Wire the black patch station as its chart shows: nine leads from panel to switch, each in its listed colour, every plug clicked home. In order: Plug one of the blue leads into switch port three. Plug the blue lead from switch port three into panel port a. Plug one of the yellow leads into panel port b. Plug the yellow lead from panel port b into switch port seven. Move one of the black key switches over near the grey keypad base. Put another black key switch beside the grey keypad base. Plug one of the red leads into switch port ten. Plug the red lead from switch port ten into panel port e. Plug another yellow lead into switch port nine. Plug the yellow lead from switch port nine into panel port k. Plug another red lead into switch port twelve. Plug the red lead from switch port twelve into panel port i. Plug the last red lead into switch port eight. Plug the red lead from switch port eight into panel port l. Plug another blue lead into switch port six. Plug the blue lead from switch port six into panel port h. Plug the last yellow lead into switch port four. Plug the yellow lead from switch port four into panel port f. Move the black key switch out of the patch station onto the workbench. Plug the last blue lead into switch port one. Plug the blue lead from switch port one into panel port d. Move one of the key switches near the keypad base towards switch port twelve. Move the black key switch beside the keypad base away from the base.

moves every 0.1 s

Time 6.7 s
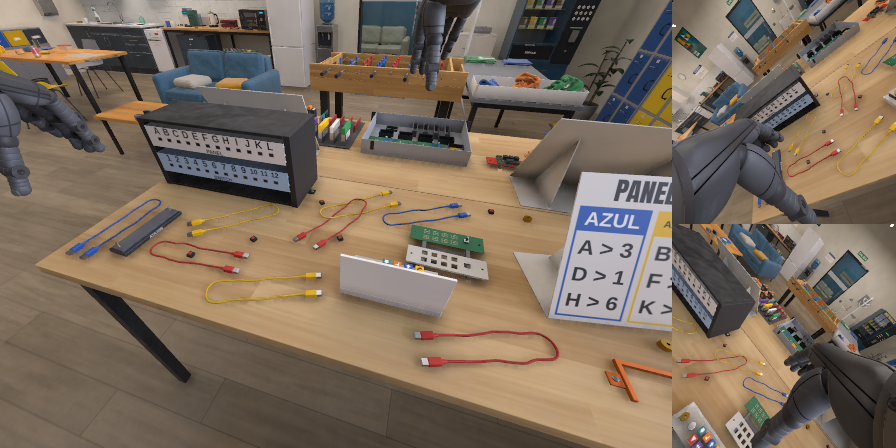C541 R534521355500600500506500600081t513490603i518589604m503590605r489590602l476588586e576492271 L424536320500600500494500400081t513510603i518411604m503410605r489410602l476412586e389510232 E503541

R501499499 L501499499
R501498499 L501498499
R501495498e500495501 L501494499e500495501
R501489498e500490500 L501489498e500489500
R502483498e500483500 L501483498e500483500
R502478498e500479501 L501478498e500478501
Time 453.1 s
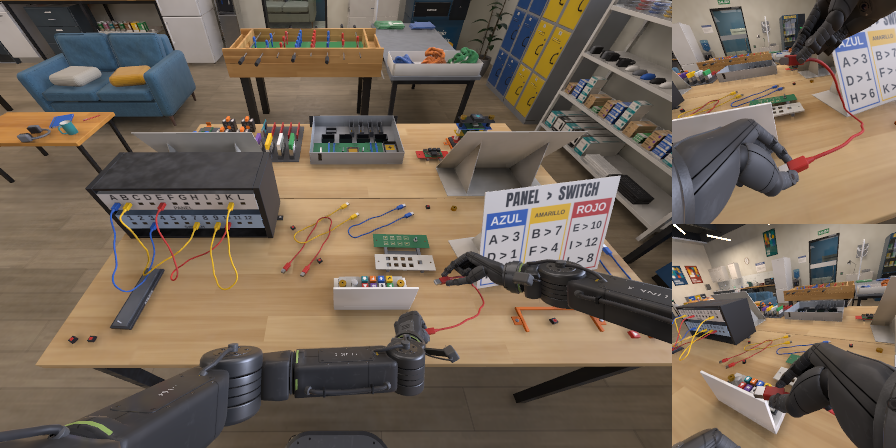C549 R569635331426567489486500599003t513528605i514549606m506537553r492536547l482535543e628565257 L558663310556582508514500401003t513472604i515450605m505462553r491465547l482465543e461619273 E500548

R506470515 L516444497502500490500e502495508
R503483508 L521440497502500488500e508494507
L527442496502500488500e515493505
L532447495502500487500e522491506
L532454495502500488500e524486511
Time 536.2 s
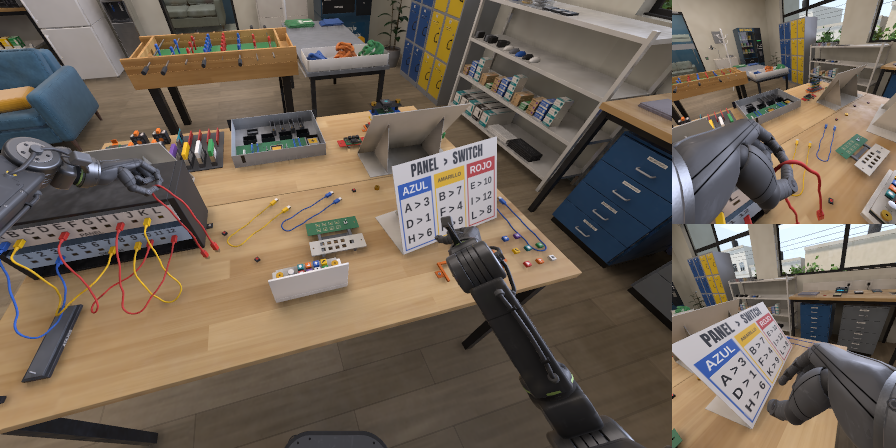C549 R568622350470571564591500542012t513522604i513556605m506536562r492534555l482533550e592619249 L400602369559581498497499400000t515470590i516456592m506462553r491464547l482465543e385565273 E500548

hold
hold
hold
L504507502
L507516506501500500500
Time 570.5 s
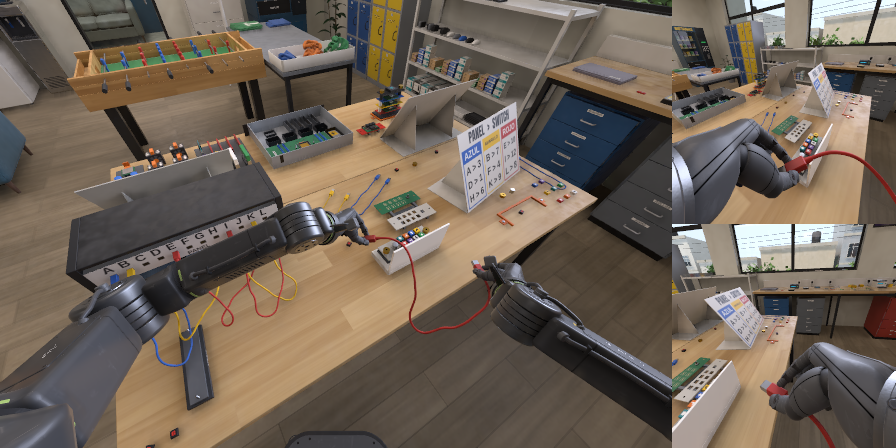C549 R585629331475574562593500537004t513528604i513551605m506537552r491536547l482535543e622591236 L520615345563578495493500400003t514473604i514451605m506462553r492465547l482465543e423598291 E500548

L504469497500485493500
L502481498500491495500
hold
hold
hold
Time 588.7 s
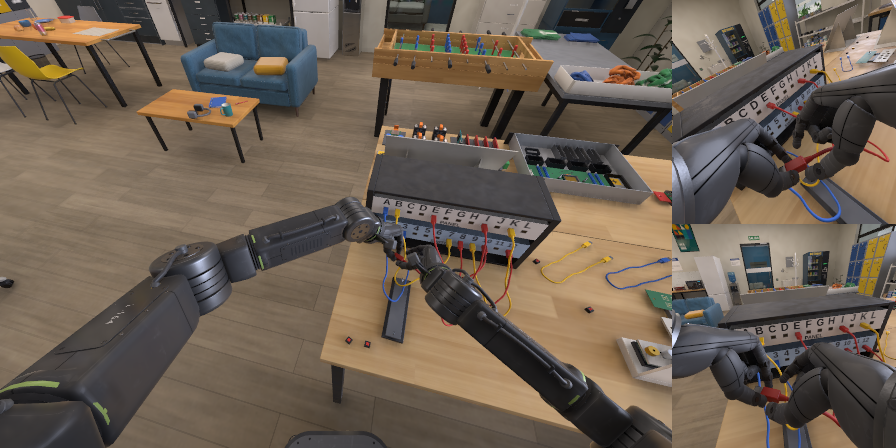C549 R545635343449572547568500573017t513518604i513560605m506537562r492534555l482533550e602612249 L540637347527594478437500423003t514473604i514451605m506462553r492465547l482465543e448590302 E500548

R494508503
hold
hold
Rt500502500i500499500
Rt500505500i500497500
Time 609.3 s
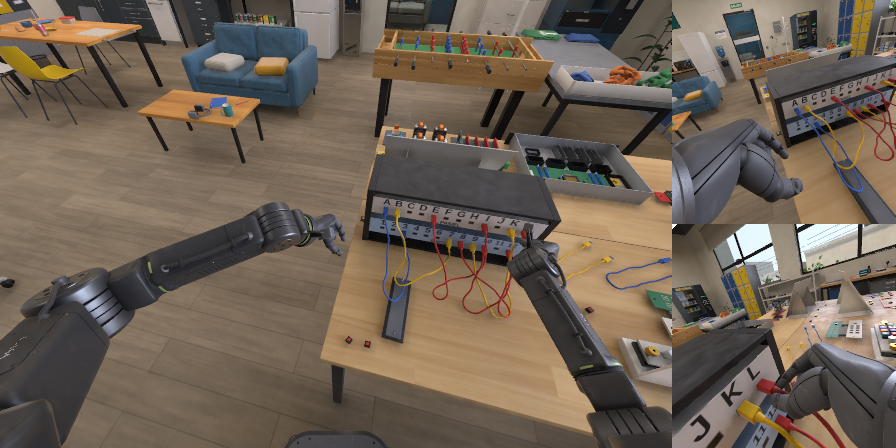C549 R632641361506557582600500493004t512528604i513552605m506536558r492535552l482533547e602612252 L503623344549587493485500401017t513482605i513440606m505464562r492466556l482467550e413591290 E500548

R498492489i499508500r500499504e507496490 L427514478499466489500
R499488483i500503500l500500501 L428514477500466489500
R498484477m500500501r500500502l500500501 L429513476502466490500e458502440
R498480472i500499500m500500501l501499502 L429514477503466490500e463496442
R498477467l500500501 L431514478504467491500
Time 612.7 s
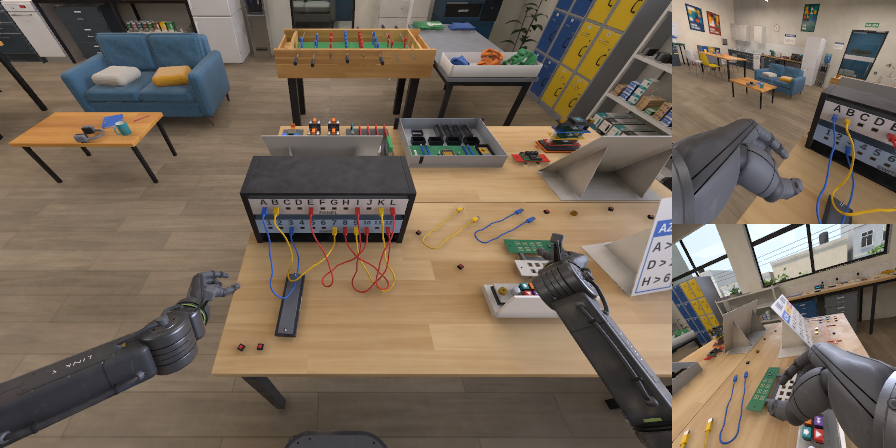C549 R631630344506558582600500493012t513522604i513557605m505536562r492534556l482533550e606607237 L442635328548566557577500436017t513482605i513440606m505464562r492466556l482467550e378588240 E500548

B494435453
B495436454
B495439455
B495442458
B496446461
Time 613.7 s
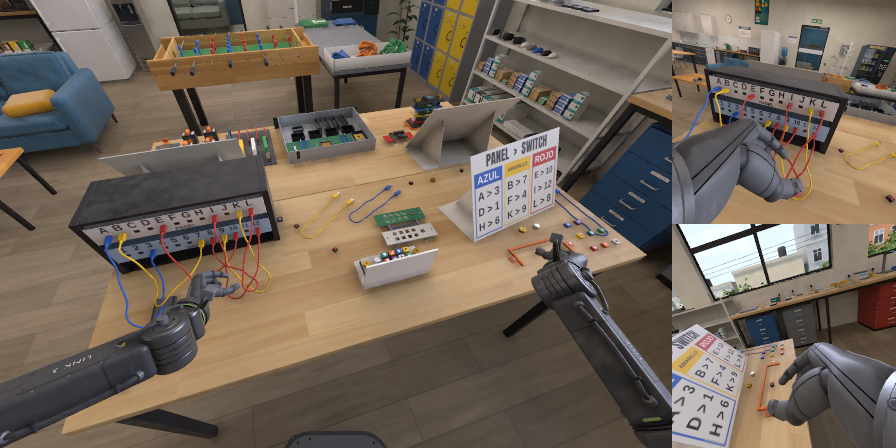C549 R630630345505558582600500493012t513522604i513557605m505536562r492534556l482533550e607607236 L441635328548567557577500436017t513482605i513440606m505464562r492466556l482467550e379588242 E500548

B499487491
B501495496
L497500499 B504496496
B510491491
B517484484
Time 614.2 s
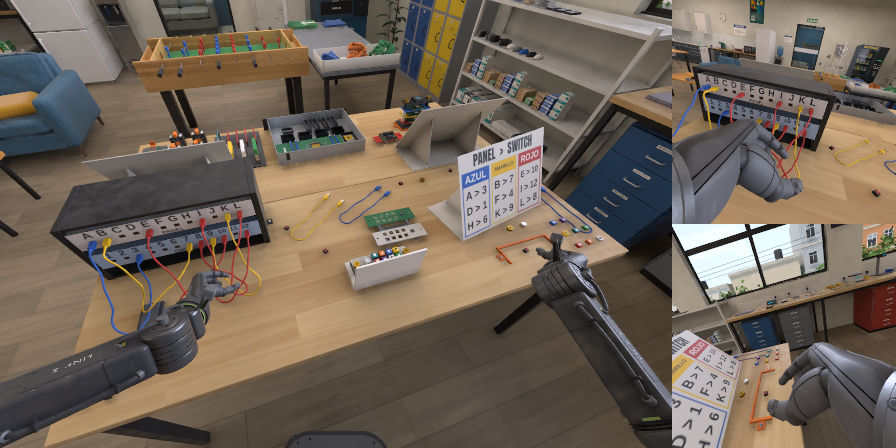C548 R632629345506557582600500493012t513522604i513557605m505536562r492534556l482533550e611607237 L443635328549566557577500436017t513482605i513440606m505464562r492466556l482467550e383588243 E500548

R505503502500500500500 B524477478
B529471473
B534466468
B539462464
B543458460
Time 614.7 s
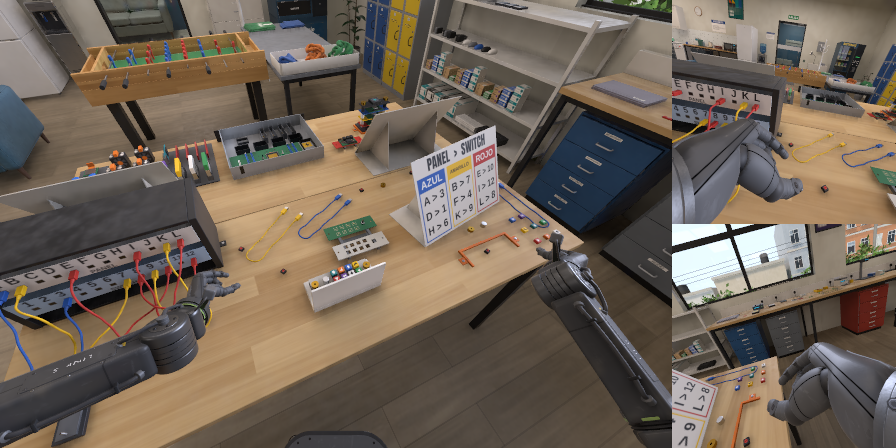C549 R631630345506557582600500493012t513522604i513557605m505536562r492534556l482533550e608607235 L442635328548566557577500436017t513482605i513440606m505464562r492466556l482467550e380588239 E500548

B545454457
B547452455
B548450454
B549450453
B548451454
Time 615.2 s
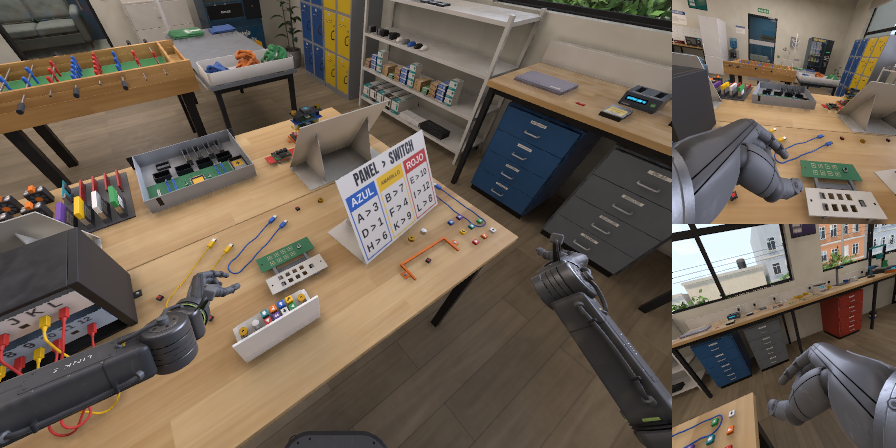C549 R631630345506557582600500493012t513522604i513557605m505536562r492534556l482533550e607607234 L442635328548567557577500436017t513482605i513440606m505464562r492466556l482467550e379588237 E500548

B547453455
B545455458
B542458461
B537462464
B533467468
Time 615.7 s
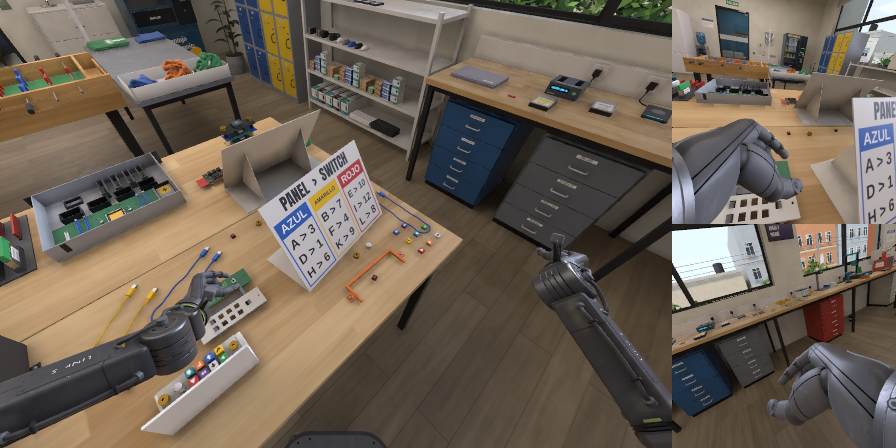C549 R631630344506558582600500493012t513522604i513557605m505536562r492534556l482533550e607607233 L442635327548567557577500436017t513482605i513440606m505464562r492466556l482467550e379587238 E500548

B528473474
B522479480
B515485485
B509491491
hold
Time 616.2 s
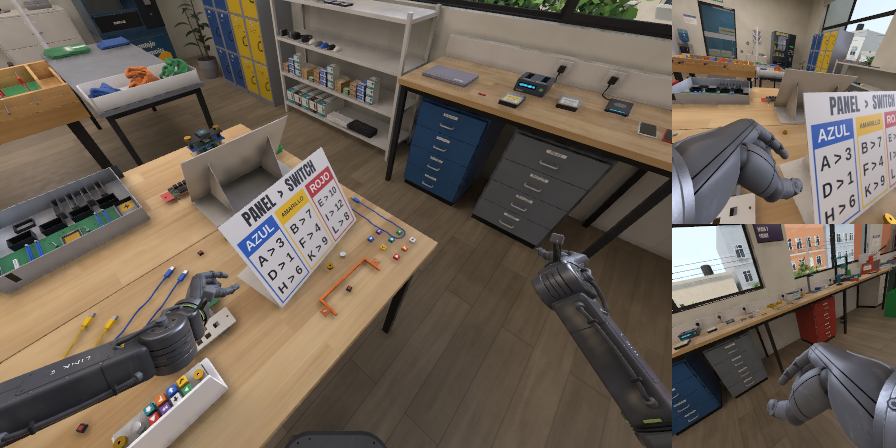C549 R630630344506557582600500493012t513522604i513557605m505536562r492534556l482533550e609607234 L442635327548567557577500436017t513482605i513440606m505464562r492466556l482467550e381587241 E500548

hold
hold
hold
hold
hold
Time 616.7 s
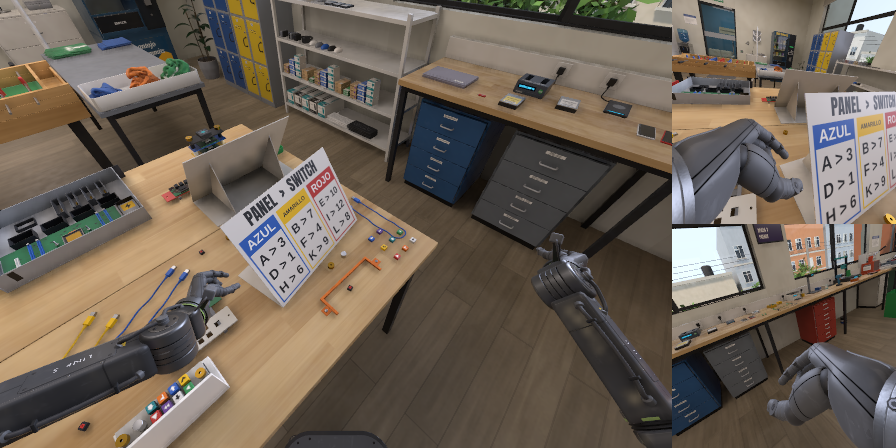C549 R631630345506557582600500493012t513522604i513557605m505536562r492534556l482533550e610607236 L442635328548566557577500436017t513482605i513440606m505464562r492466556l482467550e382588243 E500548

hold
hold
hold
hold
hold
hold
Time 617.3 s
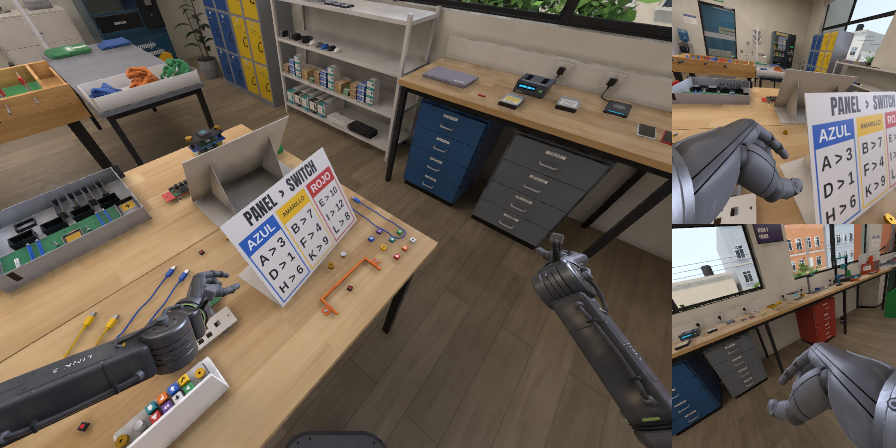C549 R631630345506557582600500493012t513522604i513557605m505536562r492534556l482533550e610607236 L442635328548566557577500436017t513482605i513440606m505464562r492466556l482467550e382588243 E500548

L490506502499498501500
L478512506499495501500
L467518509498492502500
L461522511498491502500
L454526514497489502500
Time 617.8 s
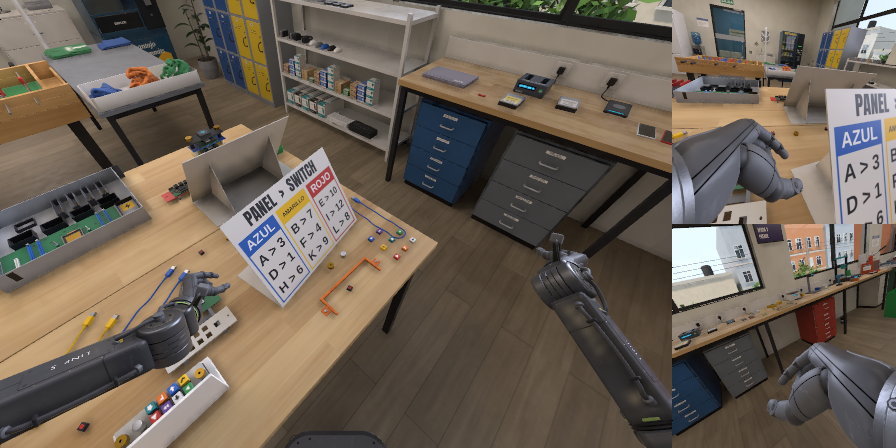C549 R631630345506557582600500493012t513522604i513557605m505536562r492534556l482533550e610607235 L432641331543568559581500442017t513482605i513440606m505464562r492466556l482467550e382587242 E500548

L449530516496488502500
L445532517496487503500e504506506
L443533518496486503500e506509508
L442533518496486503500e508512510
L443533518496486502500e510515511
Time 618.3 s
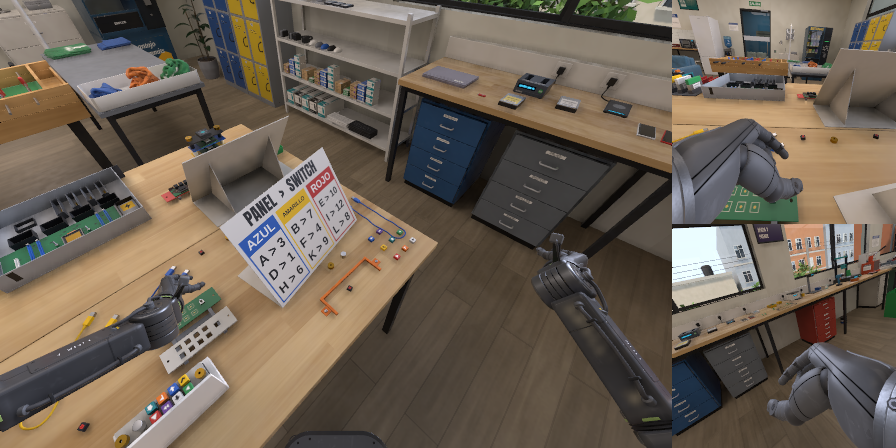C549 R631630345506557582600500493012t513522604i513557605m505536562r492534556l482533550e610607235 L408655339529573562591500458017t513482605i513440606m505464562r492466556l482467550e384590244 E500548

L446531517496487502500e511515513
L450528515496488502500
L457525513496489502500
L463521511496490501500
L469518510497492501500
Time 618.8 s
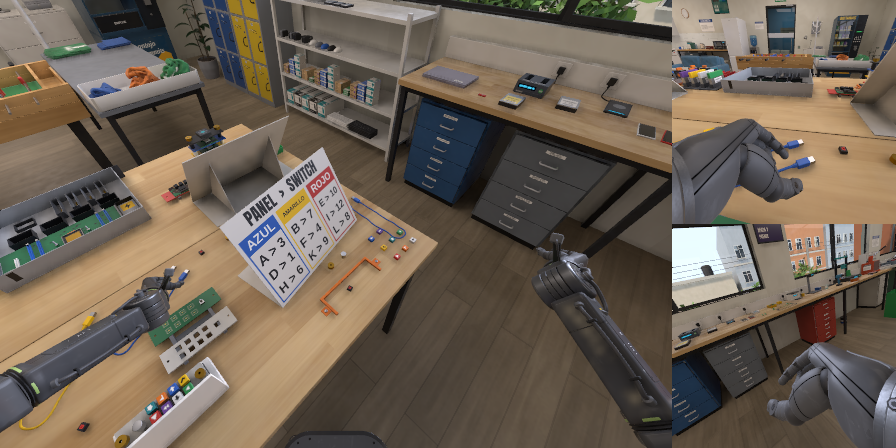C549 R631630345506557582600500493012t513522604i513557605m505536562r492534556l482533550e610607235 L387668346517577561597500474017t513482605i513440606m505464562r492466556l482467550e389596250 E500548

L474515508498493501500
L483510505
hold
hold
hold
hold
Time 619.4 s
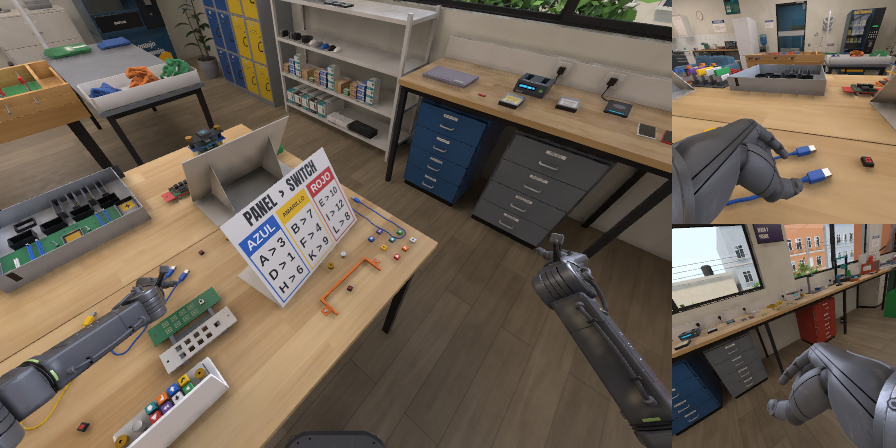C549 R631630345506557582600500493012t513522604i513557605m505536562r492534556l482533550e610607235 L380672348512579561598500480017t513482605i513440606m505464562r492466556l482467550e392599253 E500548

L501506508503503499500
L502512516507507499500
L503518522509510498500
L503521522509510498500
L503521515506507498500e531523515
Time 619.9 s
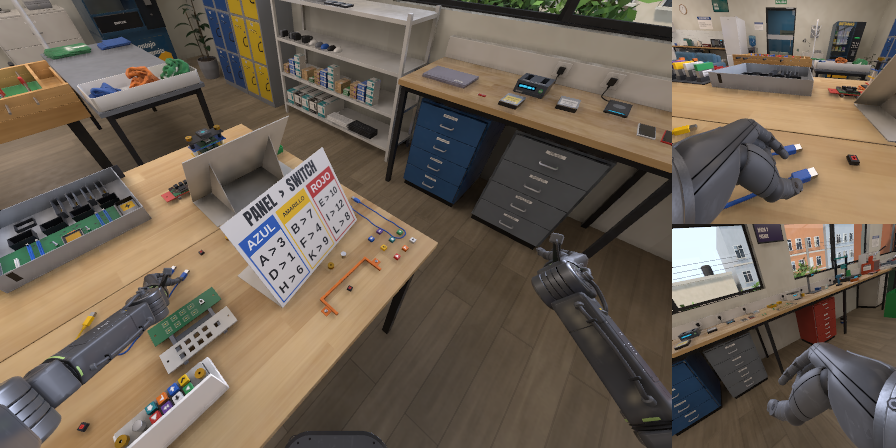C549 R631630345506557582600500493012t513522604i513557605m505536562r492534556l482533550e610607235 L380678355520573566596500471017t513482605i513440606m505464562r492466556l482467550e399605258 E500548

L503518508503504499500
L502512501
hold
hold
L500500499t500495500i500504500
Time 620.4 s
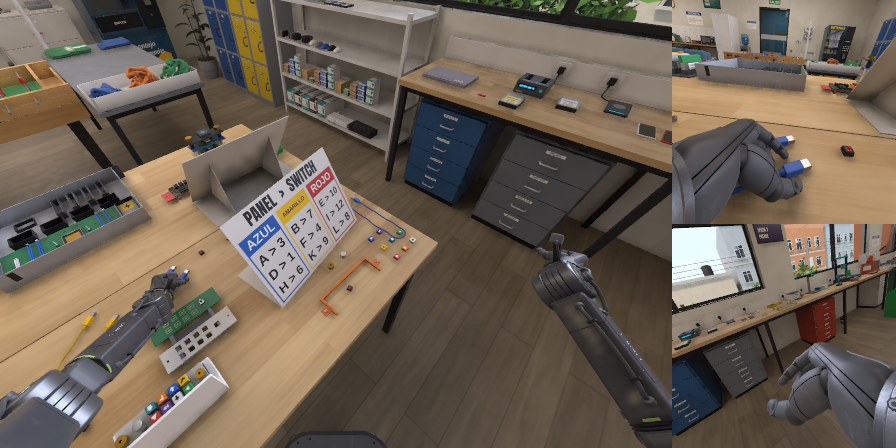C549 R631630345506557582600500493012t513522604i513557605m505536562r492534556l482533550e610607235 L381683358523571567595500467017t513482605i513440606m505464562r492466556l482467550e405610261 E500548

Lt500493500i500506500
Lt500493500i500506500
Lt500494500i500506500
Lt499494500i500506500
Lt499494500i500506500
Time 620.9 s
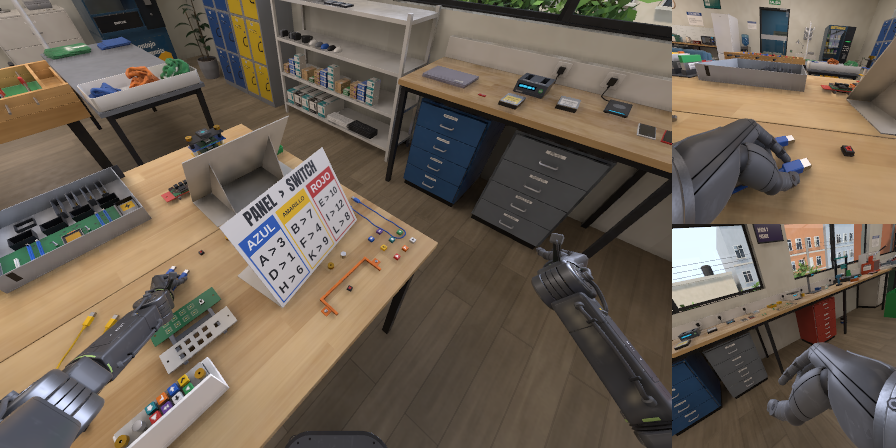C549 R631630345506557582600500493012t513522604i513557605m505536562r492534556l482533550e610607235 L381683358523571567595500467005t513473605i513448606m505464562r492466556l482467550e405610261 E500548

Lt500497499
Lt501494498i501506498r500500499
Lt501490496i502511496m500500498r500500498l500500498
Lt501486495i502513495m500500497r500500497l501500498
hold
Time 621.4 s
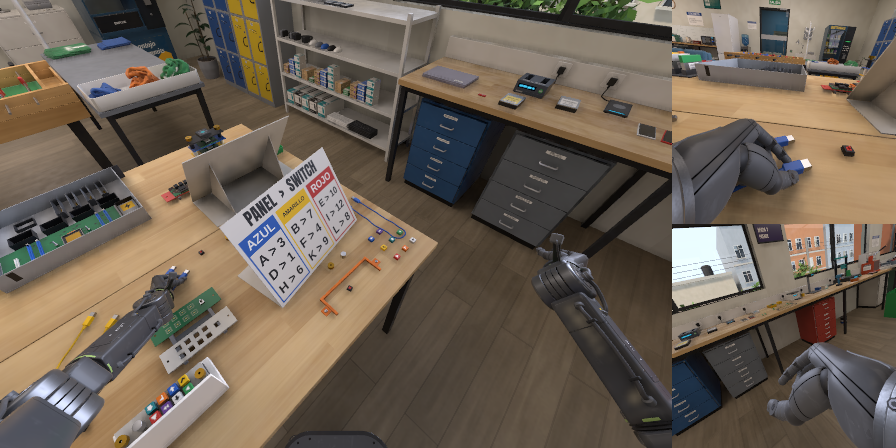C549 R631630345506557582600500493012t513522604i513557605m505536562r492534556l482533550e610607235 L381683358523571567595500467002t513472605i513450606m505464560r492466554l482467548e406610261 E500548

Lt501487496m500500497r500500498l501500498
Lr500500498
Lm500500497r500500498l500500498
hold
Lm500500497r500500498l500500498
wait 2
L500492498m500499498r500499498l500499499
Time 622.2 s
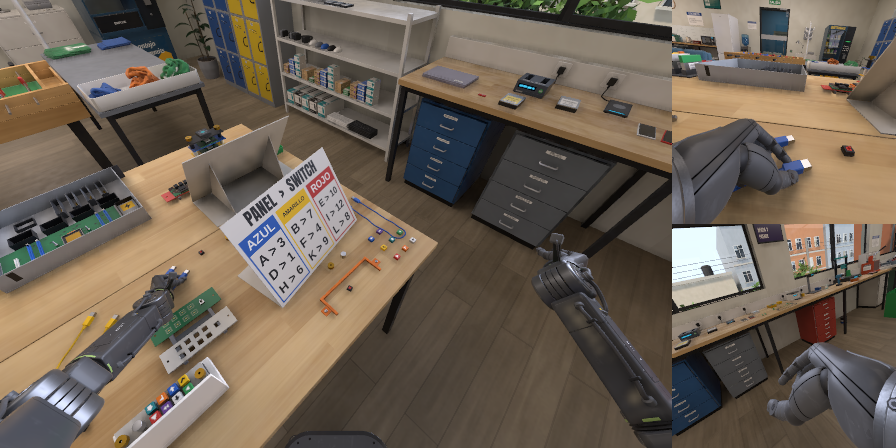C549 R631630345506557582600500493012t513522604i513557605m505536562r492534556l482533550e610607235 L381683358523571567595500467002t512471605i513450606m505464554r492467549l482467544e405610261 E500548

L499483497e488495489
L498471496
L498463494
L498457491501500499500
L498455488502499499500t502488496r499499499l500499499
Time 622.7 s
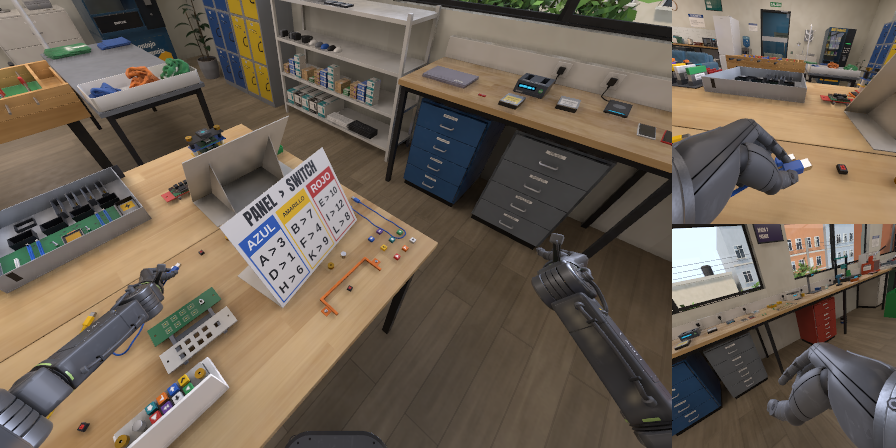C549 R631630345506557582600500493012t513522604i513557605m505536562r492534556l482533550e610607235 L380669355523570567595500468003t512471605i513450606m505463553r492466548l482466544e396604253 E500548

L497454485504499499500
L496454483505499498500e473471477
L497455480505499498500e473467476
L498456478505500498500e476468475
L500458475505501498500e481471471
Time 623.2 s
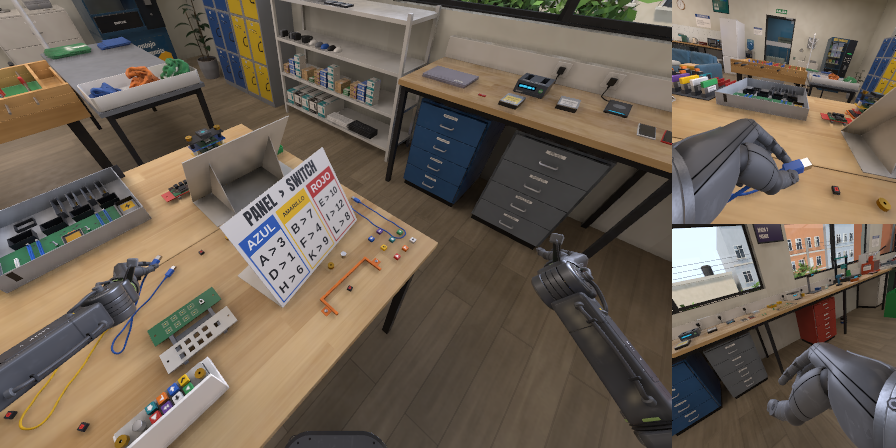C549 R631630345506557582600500493012t513522604i513557605m505536562r492534556l482533550e610607235 L379649348523566572595500470003t513471605i513450606m505463553r491465547l482465543e384591242 E500548

L500459473505502498500e485473467
L501459471505503498500e488474465
L502460470505503499500e492478463
L503462469505503499500e497484459
L503464467505503499500e504493454
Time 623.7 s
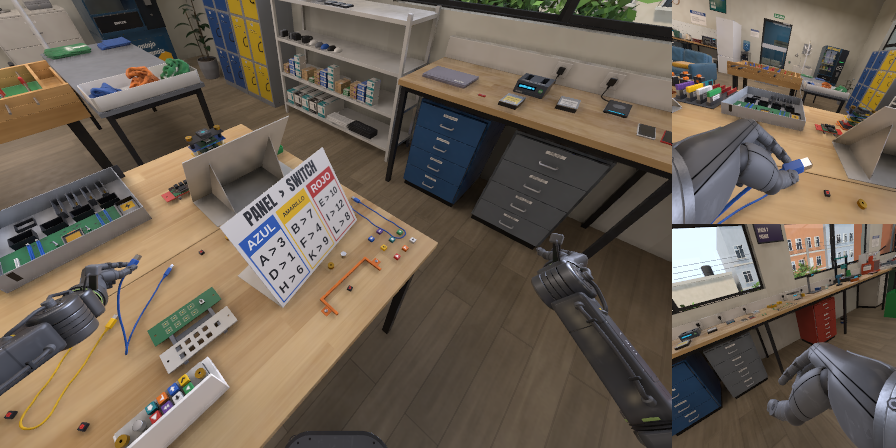C549 R631630345506557582600500493012t513522604i513557605m505536562r492534556l482533550e610607235 L381632335528560575594499466003t513471605i513450606m505463553r491465547l482465543e379580227 E500548

L503466464505503498500e511500449
L503467462505503499500e517504446
L504470459504503499500e522506446
L505473458504503500500e525505447
L506477459503503499500e527504451
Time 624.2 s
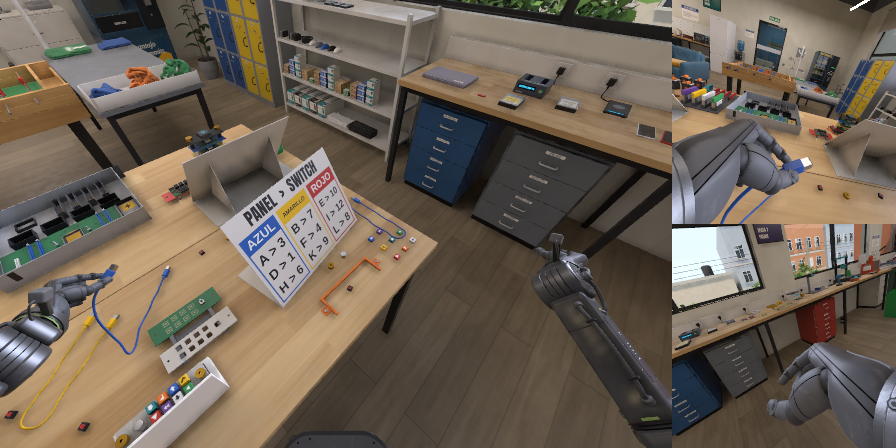C549 R631630345506557582600500493012t513522604i513557605m505536562r492534556l482533550e610607236 L383619319533556576592500461003t513471605i513450606m505463553r491465547l482465543e386581205 E500548

L505480462503502499500e527502456
L504484468e524501464
L504487475502501500500e519500473
L502492485502501500500e512500484
hold
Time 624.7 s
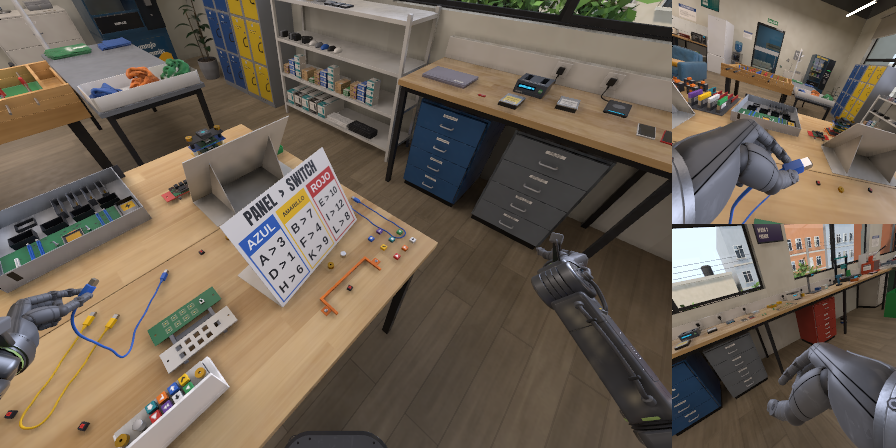C549 R631630345506557582600500493012t513522604i513557605m505536562r492534556l482533550e610607236 L385613308535553577591500459003t513471605i513450606m505463553r491465547l482465543e395581190 E500548

L500499498
hold
hold
hold
hold
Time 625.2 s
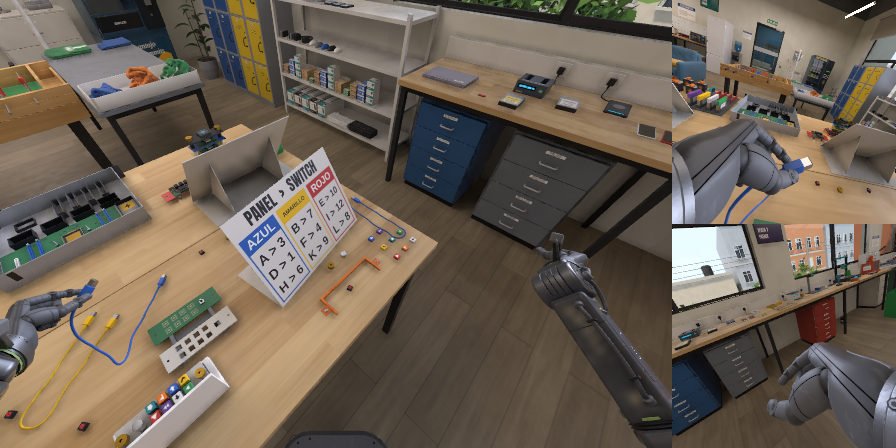C549 R631630345506557582600500493012t513522604i513557605m505536562r492534556l482533550e610607236 L385613308535553577591500459003t513471605i513450606m505463553r491465547l482465543e395581190 E500548

hold
hold
hold
hold
hold
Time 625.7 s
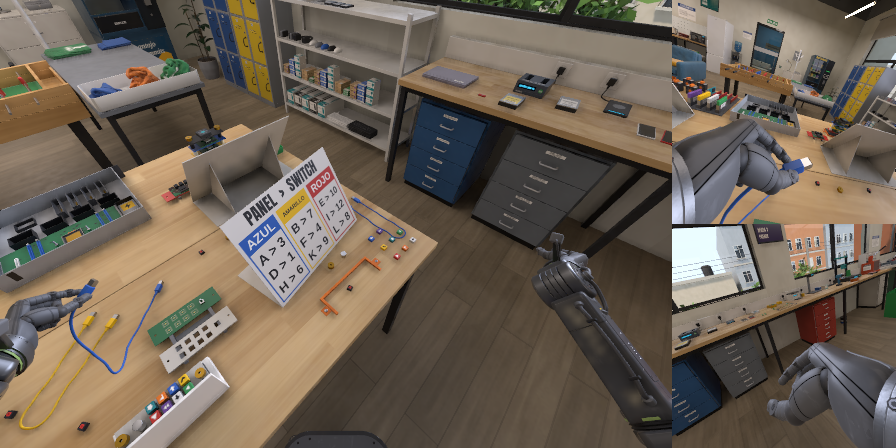C549 R631630345506557582600500493012t513522604i513557605m505536562r492534556l482533550e610607236 L385613308535553577591500459003t513471605i513450606m505463553r491465547l482465543e395581190 E500548

hold
hold
hold
hold
hold
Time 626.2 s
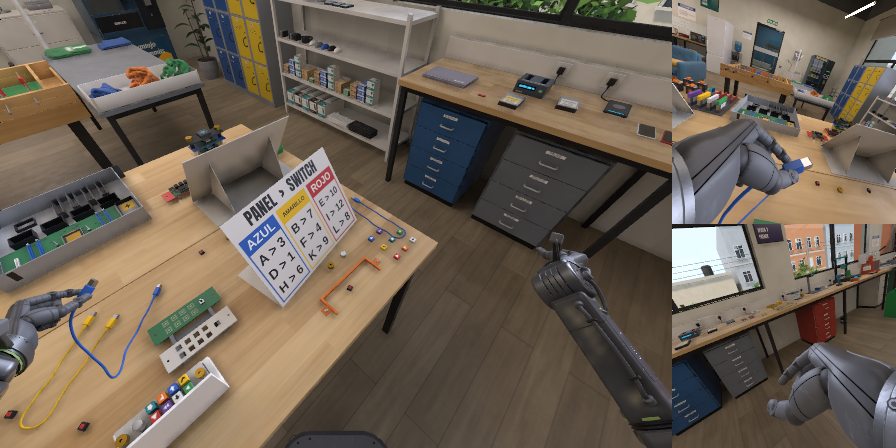C549 R631630345506557582600500493012t513522604i513557605m505536562r492534556l482533550e610607236 L385613308535553577591500459003t513471605i513450606m505463553r491465547l482465543e395581190 E500548

hold
hold
hold
hold
hold
